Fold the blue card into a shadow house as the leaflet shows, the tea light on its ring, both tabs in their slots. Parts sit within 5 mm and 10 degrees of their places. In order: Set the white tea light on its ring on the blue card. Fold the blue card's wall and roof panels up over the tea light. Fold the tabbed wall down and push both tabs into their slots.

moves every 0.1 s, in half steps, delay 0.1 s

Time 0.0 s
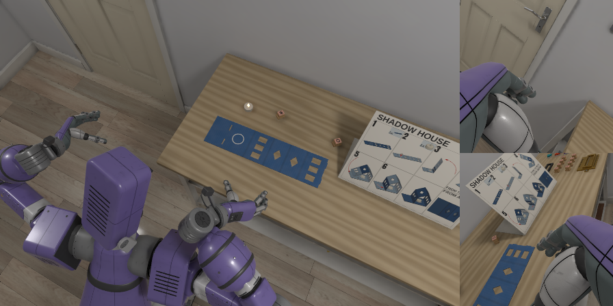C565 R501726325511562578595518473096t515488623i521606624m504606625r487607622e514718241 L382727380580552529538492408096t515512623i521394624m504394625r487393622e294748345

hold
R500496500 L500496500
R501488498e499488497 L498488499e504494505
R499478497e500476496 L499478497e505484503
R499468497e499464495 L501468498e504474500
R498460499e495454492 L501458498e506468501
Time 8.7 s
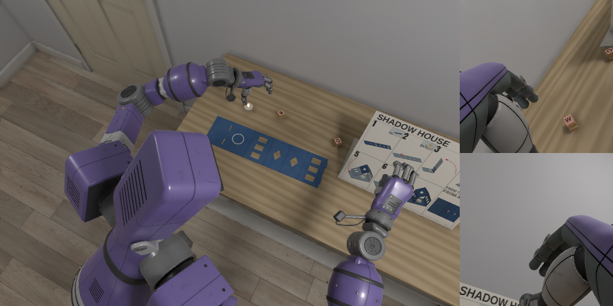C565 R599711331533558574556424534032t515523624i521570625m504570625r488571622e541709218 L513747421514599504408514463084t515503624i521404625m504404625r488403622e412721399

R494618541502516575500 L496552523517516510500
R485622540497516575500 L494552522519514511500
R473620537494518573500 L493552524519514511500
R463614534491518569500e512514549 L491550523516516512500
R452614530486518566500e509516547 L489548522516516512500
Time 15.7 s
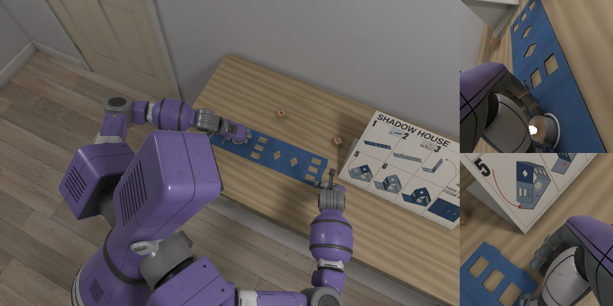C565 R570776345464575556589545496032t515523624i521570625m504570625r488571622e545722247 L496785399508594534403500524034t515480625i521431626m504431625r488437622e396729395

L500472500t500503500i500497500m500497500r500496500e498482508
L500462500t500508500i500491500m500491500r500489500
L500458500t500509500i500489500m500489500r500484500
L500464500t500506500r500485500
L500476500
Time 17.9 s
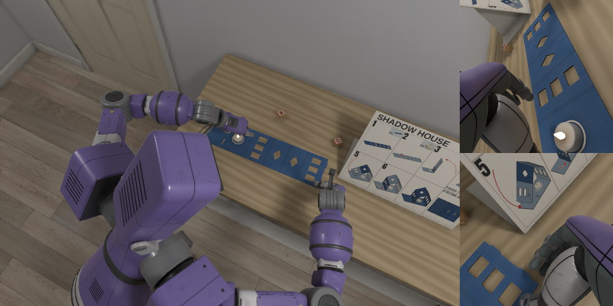C565 R570776345465575556589545496032t515523624i521570625m504570625r488571622e545722247 L497772399507594532403499525056t516500625i515403626m506457575r490460567e398724397

L540486491487504506500t500490487i500510492
L548490487485506505500t501490484i500511487
L551494481485508505500t500495491i501511485
L556498477485508505500t500495494i500504493
L559504475485508505500i500503495
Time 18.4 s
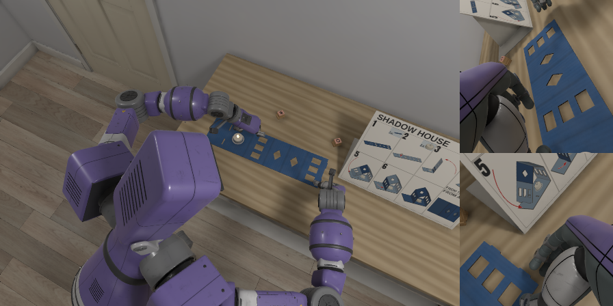C565 R570776345465575556589545496032t515523624i521570625m504570625r488571622e545722247 L509769395504598519405498530032t516486609i516422610m506457574r490460567e414726397

L562508474487508506500t500498499i499500500m500500499r500500499
L561512471488510504500t500497500i500504499m500500497r500500497
L557518471489508503500t500499499i500499500m501500500r500500499
L554522472490508501500t500497499i500501499m501500500
L553526473492508502500t500501499i500499498m500500502r500500502
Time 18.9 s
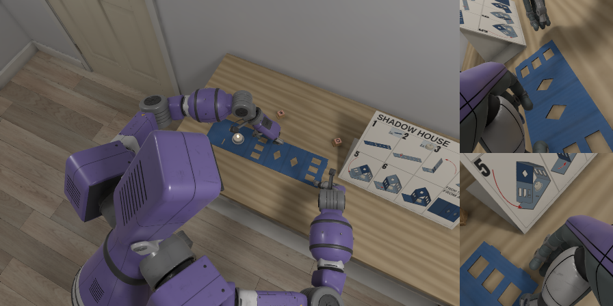C565 R570776345465575556589545496032t515523624i521570625m504570625r488571622e545722247 L526773387500600507408498538027t516482607i516423609m506457573r490460565e433729392

L550528474495508501500t500499500i500500499r500500501
L547528477496506500500t501497499i501503498m500500499r500500499
L540528480496504500500t500501500i500501500m499500500r500499500
L533528484497504501500m500500501r500500501
L523526488498504499500m500500501r500500501
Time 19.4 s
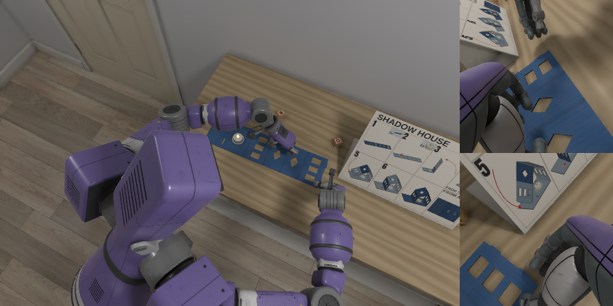C565 R570776345465575556589545496032t515523624i521570625m504570625r488571622e545722247 L538780380499600501410499544025t516481606i516424607m506457574r490460565e446731385

L518524490
L513518494
L507510497
hold
hold
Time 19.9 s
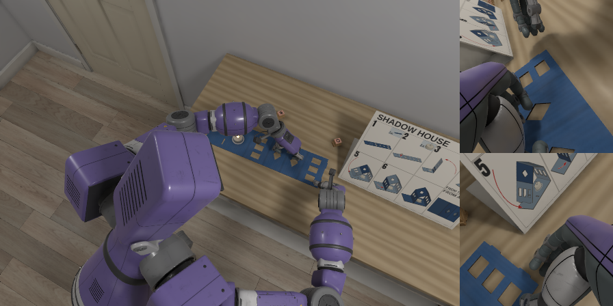C565 R570776345464575556589545496032t515523624i521570625m504570625r488571622e545722247 L542785378500600500411500545027t516483606i516424608m506457575r490460566e449732382

hold
R497508501 L498508499e501498503
R497518501 L498520499e500502500
R496522502 L499528502
R496522502 L500532500
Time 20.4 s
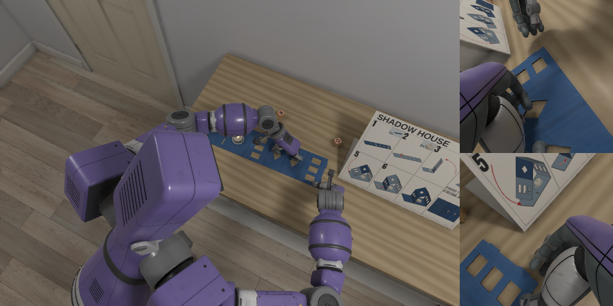C565 R570779346464575556589545496032t515523624i521570625m504570625r488571622e544723247 L542789378500600500411500545027t516483606i516424608m506457575r490460566e449733382

R497518501 L500524500
R500512500 L500516500
R499506502 L500508500
hold
R500502500
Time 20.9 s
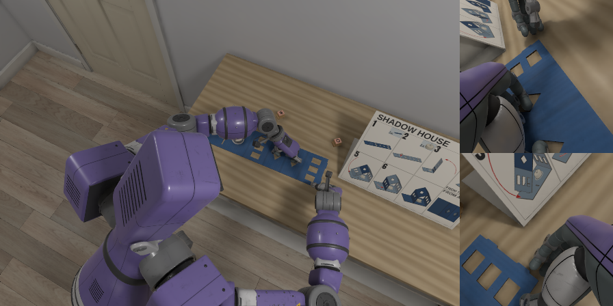C565 R569782346464575556589545496032t515523624i521570625m504570625r488571622e544725248 L542792378500600500411500545027t516483606i516424607m506457575r490460566e450734380

Li500499501
Lt500497500i500502501
Lt501492500i501508501
L500504500t501488500i501512501
L497504501t501491500i501509500
Lt500499499i500502499m500500499r500500499
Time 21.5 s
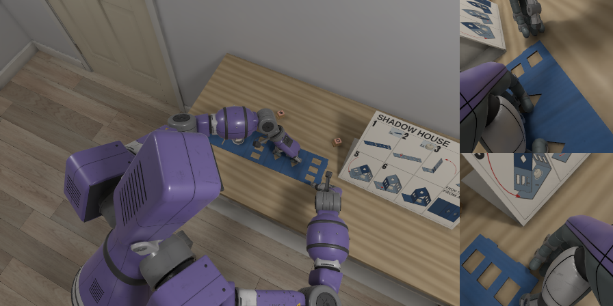C565 R569782346464575556589545496032t515523624i521570625m504570625r488571622e544725248 L542791378501600500411501545023t516480608i516427609m506457575r490460566e450734380

Lt501497497i501504497m500500497r500500497
Lt500495497i501506496
L497502501498500499500i501506498m500500497r500500497
L497496501498500496500t500493498i501508498m500500497r500500497
L497490501495500492500m500500497
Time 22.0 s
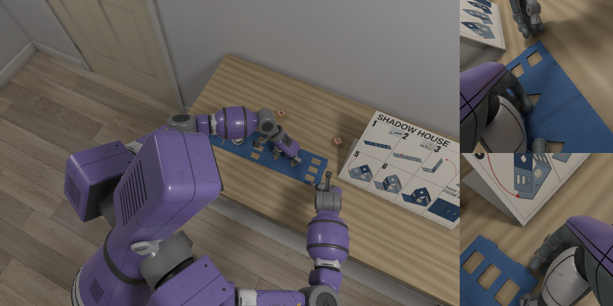C565 R569782346464575556589545496032t515523624i521570625m504570625r488571622e544725248 L542792378502600499411502545023t516480607i516427608m506456571r490460562e449735381

L497486501496500488500m500500497r500500497
L499486502494500487500
L499486502492500486500m500500497r500499497
R492500505 L497490501493500489500
R484500507e502496504 L499492502496500491500m500500497r500499498
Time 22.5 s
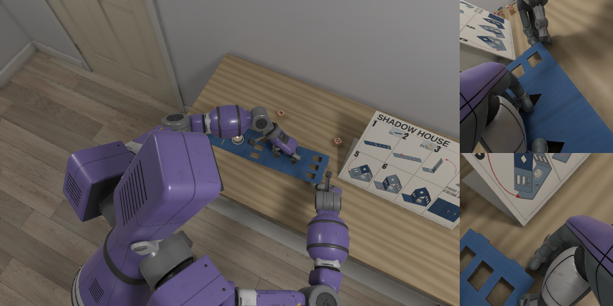C565 R569782346464575556589545496032t515523624i521570625m504570625r488571622e544725248 L542788378513599493412515545023t516480607i516427608m506456566r490459558e443737383

R478500510
R478498510 Lm500499498r500499498
R480498509 L500502500
R489498507 L500502500501500503500
R495498504
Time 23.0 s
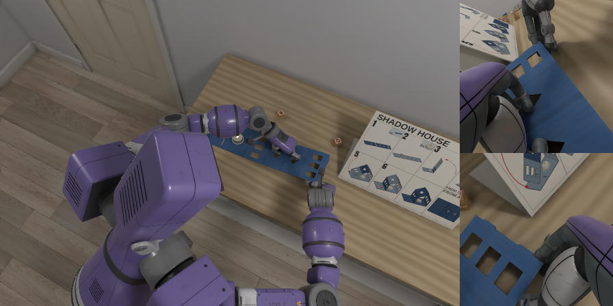C565 R564781349465575556589545496032t515523624i521570625m504570625r488571622e544725249 L542788378515599493412516545024t516480607i516427608m506455564r490458556e443738383

hold
hold
L500504500501500503500t500495499i501506498m500500499r500499500
L500508500502500504500t500498500i500502500
L501504498502500504500t500501500i500499500m500500501r500501500
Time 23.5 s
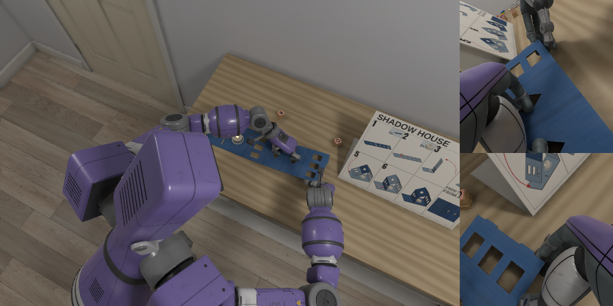C565 R564781349464575556589545496032t515523624i521571625m504570625r488571622e544725249 L542788378513599494412514545024t516480607i516427608m506455563r490457556e444738382

Lt500502500i500498500m500500501r500501500
L500492500t499502500i499497500
L499484502t499503500i499496500m500500501r500500501
L495462504502500501500t500502500i500497500m500501505r500501505
L486444508500498504500m500500506r500502506
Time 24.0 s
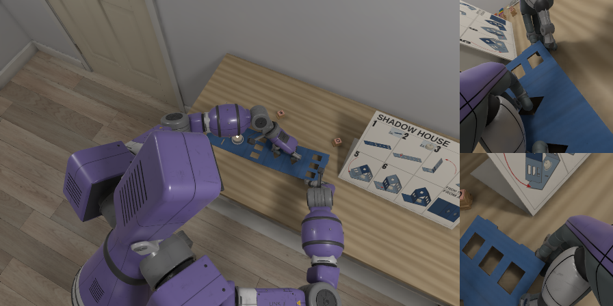C565 R564781349464575556589545496032t515523624i521571625m504570625r488571622e544725249 L541784379512599495412513545029t515483607i516423608m506456565r490458557e443736384

L464438518498490508500m500500506r500502506
L440446527496480511500m500500505r500501505e442472542
L427468533492474514500m500501504r500500504
L420492536489472514500
L417502537487470513500
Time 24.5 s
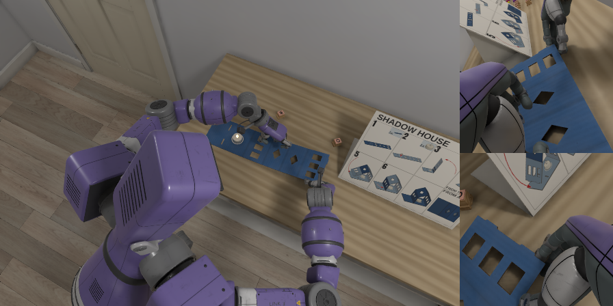C565 R563781349464575556589545496032t515523624i521571625m504570625r488571622e544725249 L525773386503600491404505527029t516484607i516422608m506457573r490460565e428731393

L417500537488468512500m500500501
L416502539489468514500
L417504537489470514500
L419502538489470514500
L420502536490472513500e432474508
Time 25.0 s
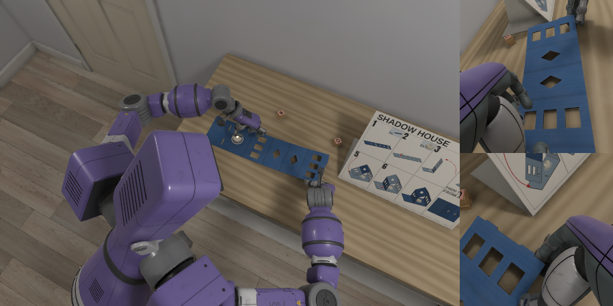C565 R564781349464575556589545496032t515523624i521571625m504570625r488571622e544725249 L502774395495598480400495497029t516484607i516422608m506457574r490460566e407728397

L416502539490470513500
L416502539489470514500
L419502538489470514500
L419504538489470514500
L424518534490472513500
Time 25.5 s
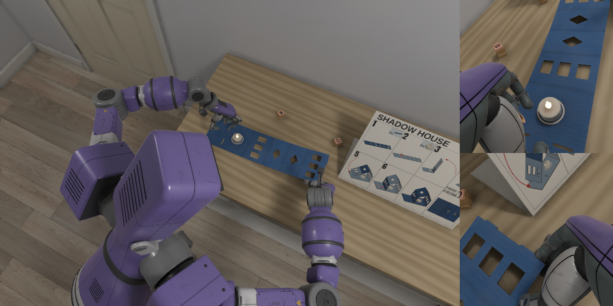C565 R564781349464575556589545496032t515523624i521571625m504570625r488571622e544725249 L479774405490594468407480470029t516484607i516422608m506457574r490460566e388720397

L433530530491476511500
L455544520496484507500
L480548509498494503500
L496532502499498502500
hold
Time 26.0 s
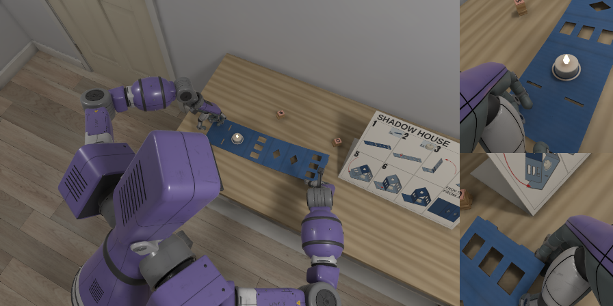C565 R564781349464575556589545496032t515523624i521571625m504570625r488571622e544725249 L469784409490592463412474459029t516484607i516422608m506457574r490460566e383719395

hold
hold
L499512502t500495499i500504499
L499524502
L497524501500502500500t501495500i501505500
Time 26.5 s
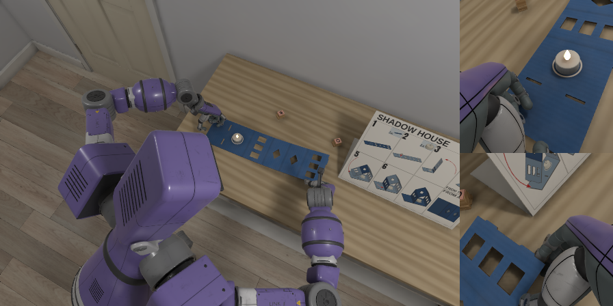C565 R564781349464575556589545496032t515523624i521571625m504570625r488571622e544725249 L468787409490592463412474459024t516480606i516425607m506457574r490460566e383720395

R498498499 L498520499t500501500i500501500
R495484501501498498500 L498518499t500499500i500502500m500500499r500500499
R492466502503498495500 L497518498t500501500i500502500m500499500r500500501
R486450503510500487500 L495520497t500501500i500500501
R481440505514500480500 L490524497t500498499i500503500m500500499r500500499
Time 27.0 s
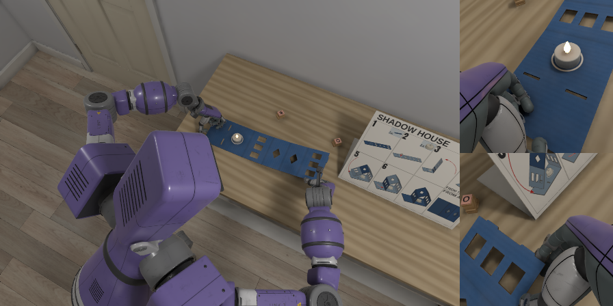C565 R562774349468574559591541498032t515523624i521571625m504570625r488571622e544723247 L469790410491593464412476460022t516480606i517430606m506456574r490460566e383722394

R475434506517498475500 L489524496t500495499i500504500m500500497r500500497
R472430509521498473500e501492475 Lt500494499i500505500
R469436512522500471500i500499500e500496481 Lt501495499m500500497r500500497
R466436514525500470500e497504489 L488522493m500500497r500500497
R464440518525498470500 Lt500503501i499497503m500500503r500500503
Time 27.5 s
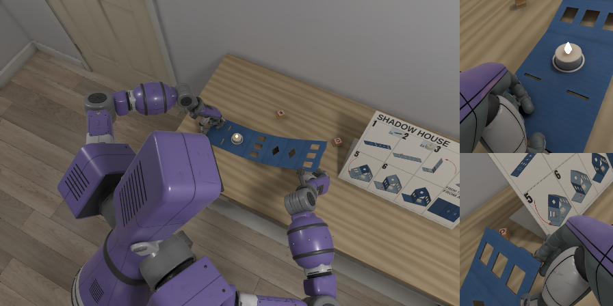C565 R555756352486567573599516504032t515523624i521570626m504570625r488571622e544722241 L469790410493593465411478459014t517473605i518432605m506456570r490460562e383722394

R463444520525498470500
R458446524525498470500
R454446526525498473500 Li498497504
R447444534525498473500e493524531 Li498497504
R440444539525498473500e494524545 Li498496504
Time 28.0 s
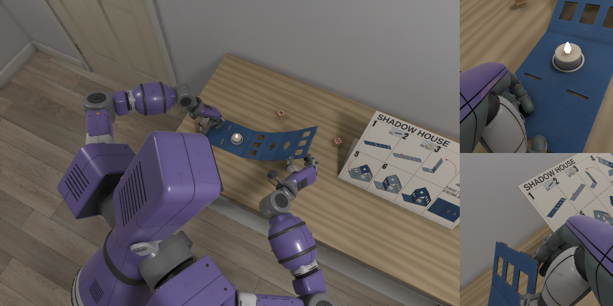C565 R543740358501550586599488506032t515523624i521570626m504570625r488571622e542728245 L469790410493593465411478459019t516477606i517430606m506456574r490460566e382721394

R432446543528496473500e489530554 Li498496504
R431452545527496474500e483534560
R426456549528496473500e476536567 Li498495505e506500501
R423464552527496474500e471536571
R419470554526496476500e465534575
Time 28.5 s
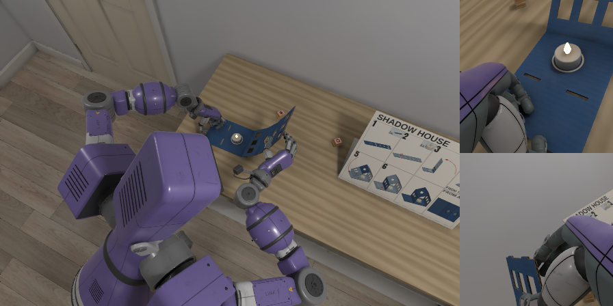C565 R524726370507526596592462503032t515523624i521570626m504570625r488571622e537737262 L469790410493593465411478460018t516477606i517431607m506456574r490460566e382721395

R412476557527496479500e459532580 Li498494505
R412484557525496482500e456528578
R409492560523494481500e449526577
R411500559522494483500i500500499e446520570 Li497493505
R411506556521494485500e441516567
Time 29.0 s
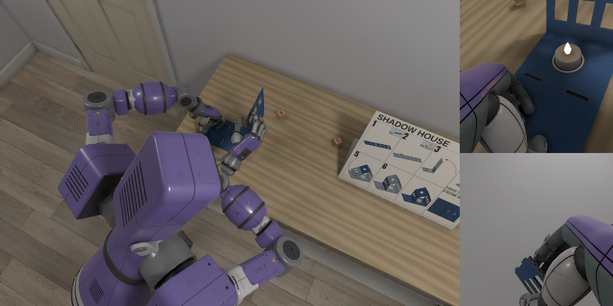C565 R499721386505501600584446496032t515523624i521570625m504570625r488571622e523744284 L469790410493593465411478459018t516477606i517431607m506456574r490460566e383721395

R415512552519494488500e441514560
R424518545516494489500e445512553 Li497492505
R438520538512496491500
R455516529509498493500i500500501
R473510519e469510512 Li497491505
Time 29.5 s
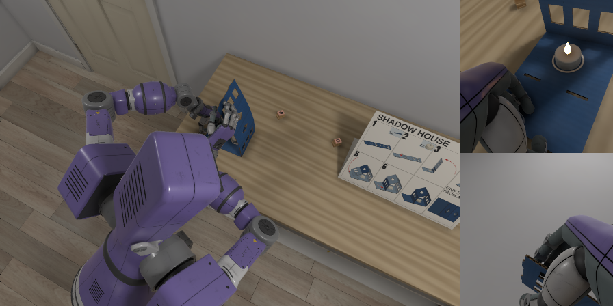C565 R480724396501487599578439491032t515523624i521570625m504570625r488571622e509747297 L469790410493593465411478459019t516477606i517430607m506456574r490460566e382721395

R493506508500498500500
R501502503 Li497491506
hold
Li497491506
hold
R502502504 Li497490505
R503504507
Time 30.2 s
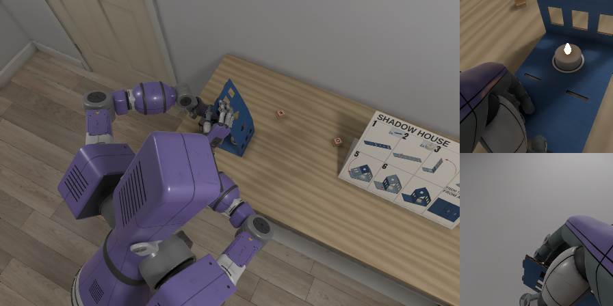C565 R479725397500486599579439491032t515523624i521571626m504570625r488571622e507748297 L469790410493593465411478459019t516477606i517430607m506456574r490460566e382721395

hold
Li497489505
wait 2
Rt500504500i500494500m500495500r500495500
R500500504498500499500
R499500506499500497500i500494500m500495500r500495500 Li497489505
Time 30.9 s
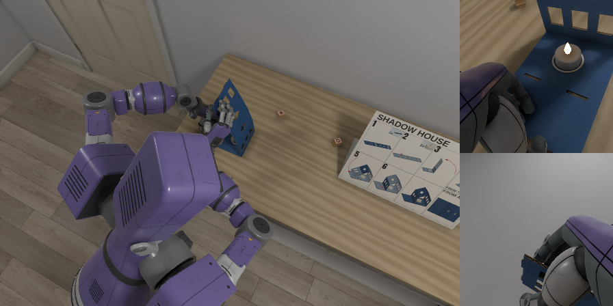C565 R479725397500487599578438492026t515526624i521567626m504567625r488567622e507748297 L468790410493593465411478459019t516477606i517430607m506456574r490460566e382721395

R499500506499500497500t500503501i500493500m500495500r500495500
R500500504t500503501i500494500m500495500r500495500
R500498504498500499500t500504500i500493500m500495500r500495500 Li497488505
Rt500506500i500493500m500495500r500494500
R501500505499502497500t500506500i500493500m500495500r500495500
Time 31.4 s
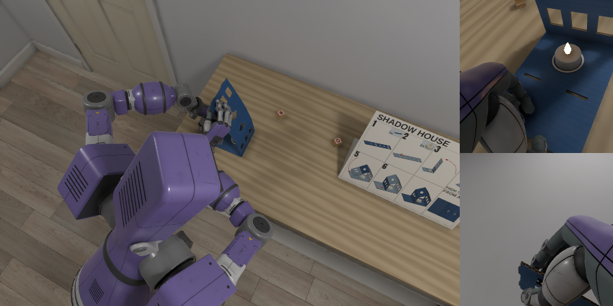C565 R478724398500487599577437492013t515531625i521558626m504559626r488560622e507748297 L468790410493593465411478459019t516477606i517430607m506456574r490460566e382720395

R501500505t500505500i500492499m500495500r500494500
R500500504498500499500t500506500m500494500r500494500
R500500504498500499500t500506499m500494499r500495500 Li497488506
Rt500504498i500497498m500499499r500493500
Rt501510496i499492497m500500498
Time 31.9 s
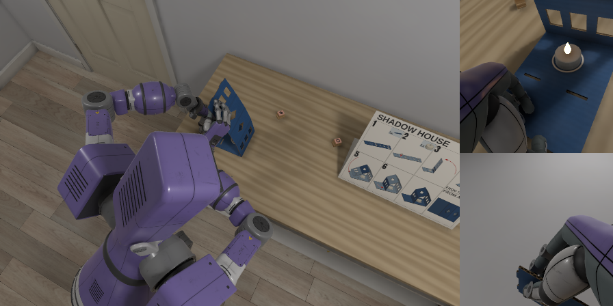C565 R478724398501488599576436492001t515536625i521553626m504552625r487551622e507748298 L468790410493593465411478459019t516477606i517429608m506456574r490460566e382720394

Rt502516494i499489496m500498498
Rt502517494i499488496r501496498
hold
hold
R509514501501498503500 Li497487505
R518524497501498505500
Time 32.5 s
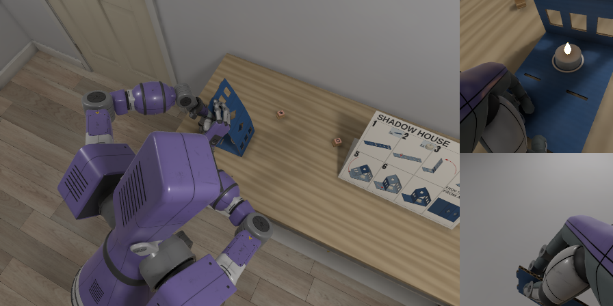C565 R478724398501487599576436491000t516537624i522551626m504551624r488548622e507748298 L468790410493593465411478459019t516477606i517429608m506456574r490460566e382720394

R535522488500500504500
R551514481
R561506476e548492463 Li497488506
R566500474498500499500e554486460
R571492470497500493500e558480453
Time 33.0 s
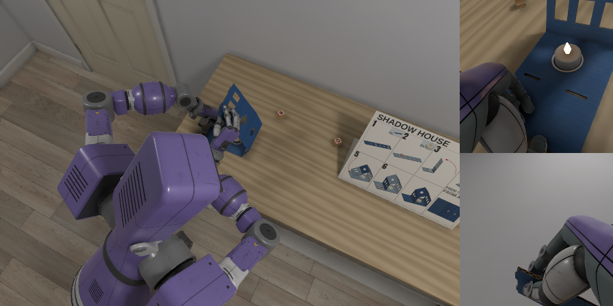C565 R489727393501487599577437491000t516537624i522551626m504551624r488549622e516747289 L468790410493593465411478459019t516477606i517429608m506456574r490460566e382720394

R571488470493500489500e561476448
R570506472490500482500e559474444
R561530476487500476500e549478445
R539544486485500470500e533482461
R518550497484498467500
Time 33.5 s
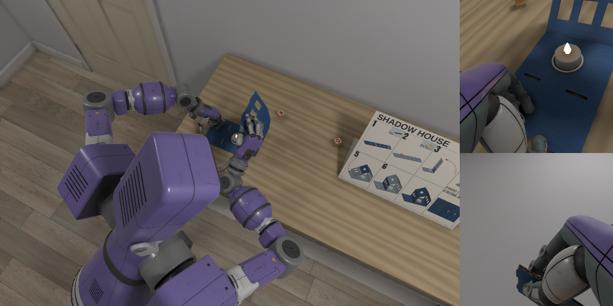C565 R507729385500495600566425496000t516537624i522551626m504551624r488547622e530741276 L468790410493593465411478459019t517477606i517429608m506456574r490460566e382721395

R499544506484498467500
R486540512482500468500
R476536516482500468500
R474532517482500468500
R473532519483500466500e502486515
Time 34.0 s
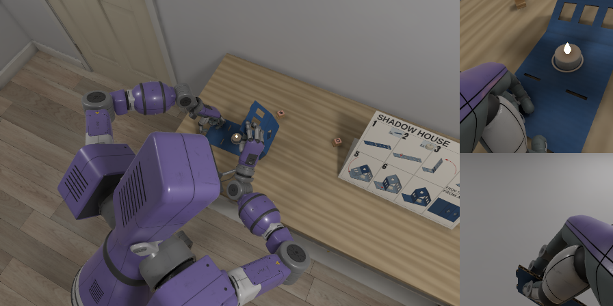C565 R504740386500510600540409509000t516537624i522551626m504551624r488548622e531740276 L468790410493593465411478459019t517477606i517429608m506456574r490460566e382721395

R473532519483500466500 Li497487505
R472530520482500468500t500517494i498489495m500498499r500499499
R470530519482498468500
R473528519482498468500
R473528519483500469500 Li497488505
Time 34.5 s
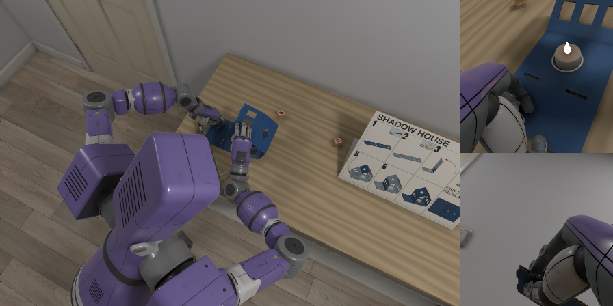C565 R496749390506524597510403523000t516537624i521552626m504551624r487548621e530737281 L468790410493593465411478459019t517477606i517429608m506456574r490460566e382720394

R474526517483500469500e499486521
R476524516482500468500e502480520
R482518515482500468500e504480516
R483516513482500468500e504480516
R487514511482500468500e505478515
